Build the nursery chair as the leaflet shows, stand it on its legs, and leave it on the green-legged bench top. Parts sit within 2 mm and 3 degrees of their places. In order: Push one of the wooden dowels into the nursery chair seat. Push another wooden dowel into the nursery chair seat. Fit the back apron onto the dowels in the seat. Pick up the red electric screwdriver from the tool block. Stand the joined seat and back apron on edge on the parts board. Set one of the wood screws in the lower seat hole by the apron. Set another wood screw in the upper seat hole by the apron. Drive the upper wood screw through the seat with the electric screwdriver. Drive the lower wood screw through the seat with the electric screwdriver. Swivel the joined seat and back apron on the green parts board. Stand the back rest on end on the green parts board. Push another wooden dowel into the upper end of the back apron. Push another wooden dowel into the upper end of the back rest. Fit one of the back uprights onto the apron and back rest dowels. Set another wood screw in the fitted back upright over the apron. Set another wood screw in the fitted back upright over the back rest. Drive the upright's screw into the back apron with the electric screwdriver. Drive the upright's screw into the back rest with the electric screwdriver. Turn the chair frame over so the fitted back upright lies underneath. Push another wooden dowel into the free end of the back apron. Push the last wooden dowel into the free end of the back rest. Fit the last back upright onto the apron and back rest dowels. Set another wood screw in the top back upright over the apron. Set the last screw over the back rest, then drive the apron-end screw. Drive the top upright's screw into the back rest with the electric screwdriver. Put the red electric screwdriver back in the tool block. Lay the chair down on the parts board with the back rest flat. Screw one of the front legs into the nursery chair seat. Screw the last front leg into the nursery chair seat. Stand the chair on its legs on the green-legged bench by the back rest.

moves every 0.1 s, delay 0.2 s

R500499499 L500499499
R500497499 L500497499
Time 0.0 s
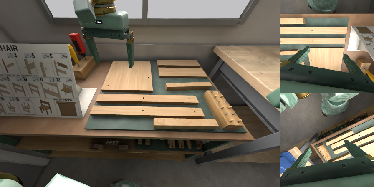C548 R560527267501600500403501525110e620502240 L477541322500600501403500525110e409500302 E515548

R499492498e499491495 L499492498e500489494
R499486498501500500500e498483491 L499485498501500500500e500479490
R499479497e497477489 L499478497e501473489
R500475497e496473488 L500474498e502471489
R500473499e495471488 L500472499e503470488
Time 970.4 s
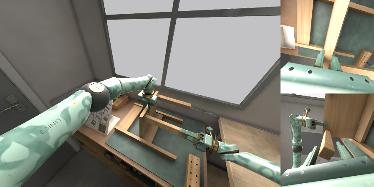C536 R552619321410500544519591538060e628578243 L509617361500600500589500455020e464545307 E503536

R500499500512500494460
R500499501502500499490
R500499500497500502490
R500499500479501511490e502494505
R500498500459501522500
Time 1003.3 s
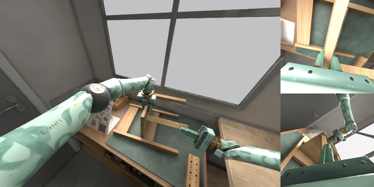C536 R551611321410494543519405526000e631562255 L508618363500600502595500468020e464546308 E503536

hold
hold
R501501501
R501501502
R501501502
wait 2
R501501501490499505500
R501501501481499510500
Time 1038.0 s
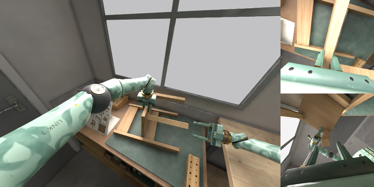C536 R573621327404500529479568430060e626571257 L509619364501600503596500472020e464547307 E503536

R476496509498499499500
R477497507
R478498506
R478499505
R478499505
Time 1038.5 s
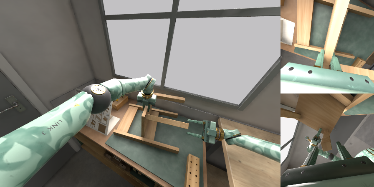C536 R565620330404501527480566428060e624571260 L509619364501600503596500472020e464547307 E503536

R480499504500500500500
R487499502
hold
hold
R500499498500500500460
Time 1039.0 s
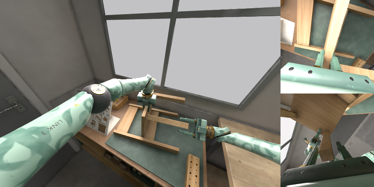C536 R555620333404501527480566428060e622573263 L509619364501600503596500472020e464547307 E503536

R499499498500500500460
R499499498500500500460
R499500498500500499490
R499500498500500499490
R499500498500500499490
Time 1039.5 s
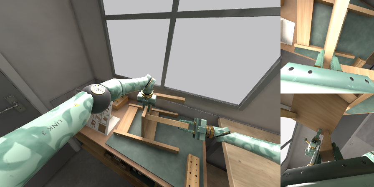C536 R555619333404501527480566428032e622573263 L509619364501600503596500472020e464547307 E503536

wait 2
R499500498485500504500
R499500498469500509500
R499500498457500513500e500491508
R499500498453500514490
R499500498452499514490
R499502499456500513490
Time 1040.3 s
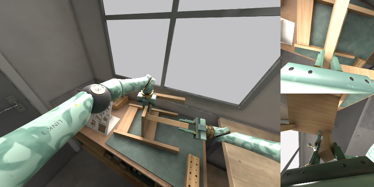C536 R555619333404501527475534409041e622572264 L509618364501600503596500472020e464547307 E503536

R499505499469500508460 L499500498
R499508498484500504490
R498512497492500501490
R500500500500500500490 L500500500
R500500500501500500490
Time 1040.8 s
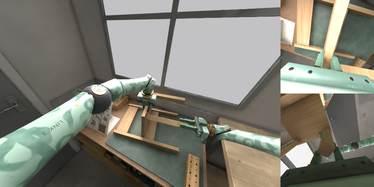C536 R556615335404500527473486405030e623568267 L509619364501600503596500472020e465547307 E503536

R500506500500500500491
R500513500499500500495
L499500500
R500513499500500499540
R500500501500500500505 L500501501
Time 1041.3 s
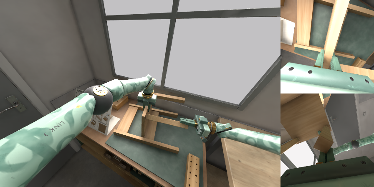C536 R556612335404499527473485405000e624566267 L509618365500600503596501472020e466548307 E503536

hold
hold
hold
hold
R501502501500500500540
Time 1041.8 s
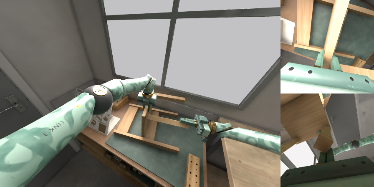C536 R556611335404500527473485405001e624566266 L509618364501600503596500472020e466547307 E503536

R501502500500500500540 L500501501
R501501500501500500540
R500499501501500500529
hold
hold
hold
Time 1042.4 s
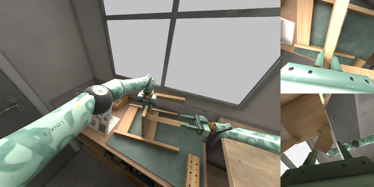C536 R556612335404500527473485405066e624566266 L509618364501600503596500472020e466547307 E503536

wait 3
R501501500
hold
hold
R503507499
R505515497
R505519496499500499500
R504517497502500498500
R502511498515500495500
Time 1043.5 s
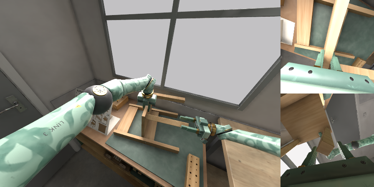C536 R557616334404500527473485405066e624567266 L509618364501600503596500472020e466547307 E503536

R501504500529500491500
R501500500535500489500
R501500500537500489500
R500501500537499489500
R500500501535500489500
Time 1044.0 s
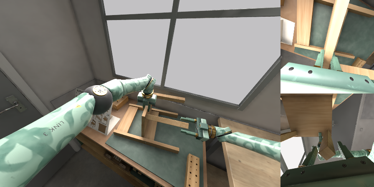C536 R558619333404501527474527407066e623571265 L509618364501600503596500472020e466547307 E503536

R501500501522500493500e500500499
hold
R500500501501500500500
R500500500500500500460
R500500500500500500460
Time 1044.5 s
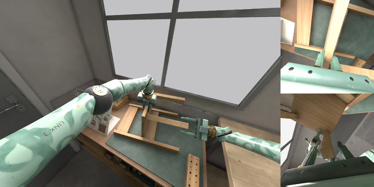C536 R558619334404501527480564426066e622573264 L509619365501600503596500472020e466548307 E503536

R501500501500500500460
R500500501500500501468
hold
R500500501500500500500
hold
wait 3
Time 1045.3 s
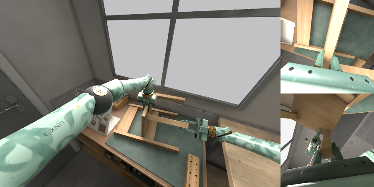C536 R558619333404501527480564426032e622573264 L509619365501600503596500472020e466548307 E503536

R500500501504500499500
R500500501507500498500
R500500501511500497500
R500500501514500496500
R500500500515500495500
R500500500515500495500
R500500500515500495500
R500500500515500495500
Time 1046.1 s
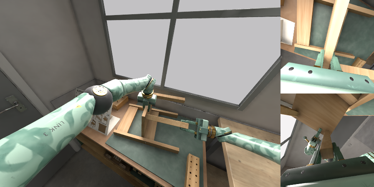C536 R558619333404501527482571432034e622574263 L509619364501600503596500472020e466548307 E503536

R500500500513500496500
hold
hold
hold
hold
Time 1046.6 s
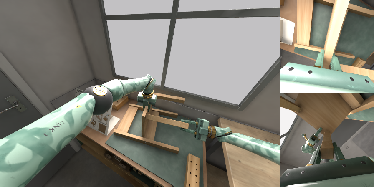C536 R558619333404501527484579440036e623574263 L509619364501600503596500472020e466547307 E503536

hold
hold
R500500500507499498500
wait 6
R500500500506500498500
hold
R500500500506500498500
hold
hold
hold
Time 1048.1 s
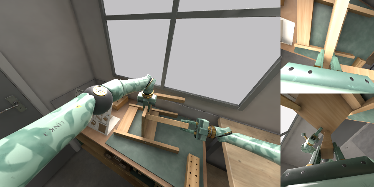C536 R558619333404501527484580443036e623574263 L509619364501600503596500472020e466548307 E503536

hold
hold
R500500500506499498500
hold
hold
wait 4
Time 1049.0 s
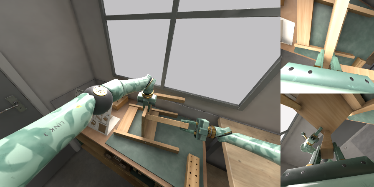C536 R558619333404501527485582444036e622574263 L509619364501600503596500472020e466548307 E503536

hold
hold
hold
R500500500504500499500
hold
hold
R500500500504500499500
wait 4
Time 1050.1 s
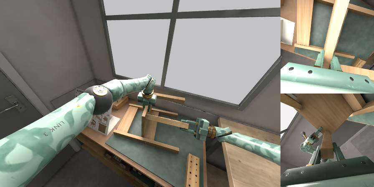C536 R558619333404501527486583446036e622574262 L509619364501600503596500472020e466548307 E503536

hold
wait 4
R500500501501500499500
hold
hold
hold
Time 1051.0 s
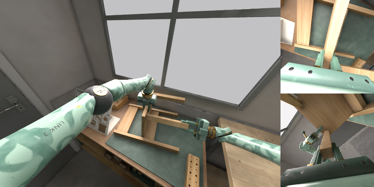C536 R558619333404501527486585449032e622575262 L509619365501600503596500472020e466548307 E503536

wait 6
R500500501521500493500
R500500500542500487500
R500501500551500484500
R500500500551499484500e499505497
R500500500552499484500
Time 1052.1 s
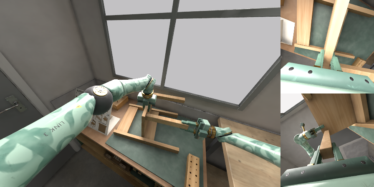C536 R558619333404501527497599485032e622576261 L509619365501600503596500472020e466548307 E503536

R500500500552499484500
R500500500552499484500
R500500500548499485528
R500500500531500490500
hold
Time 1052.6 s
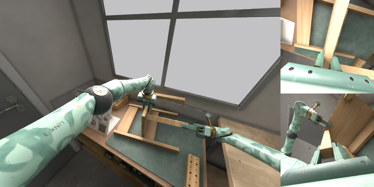C536 R558620333404501527520568571037e621580258 L509619364501600503596500472020e466548307 E503536

hold
hold
hold
R500500501477500507500e502494505
R500500501454500514500
R501500500444500517500
